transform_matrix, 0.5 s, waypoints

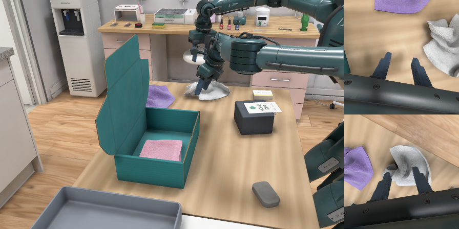R 561 -325 949, 9 0 -100, -76 -64 -7, 46. L 520 -122 899, 36 -14 -92, -39 -92 -1, 44. Base. Camera 354 955 1411, 22 -84 -50, -97 -24 -3
right matrix: 0.640 -0.763 0.091 0.561 -0.766 -0.643 -0.003 -0.325 0.061 -0.068 -0.996 0.949; gripper: 0.046
left matrix: 0.852 -0.386 0.355 0.520 -0.360 -0.923 -0.140 -0.122 0.381 -0.009 -0.924 0.899; gripper: 0.044
base: 0.000 0.000 0.000

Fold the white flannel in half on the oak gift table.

right matrix: 0.639 -0.763 0.091 0.560 -0.767 -0.642 -0.002 -0.326 0.060 -0.069 -0.996 0.949
left matrix: 0.852 -0.386 0.355 0.520 -0.360 -0.923 -0.139 -0.122 0.381 -0.010 -0.925 0.899
base: 0.000 0.000 -0.220
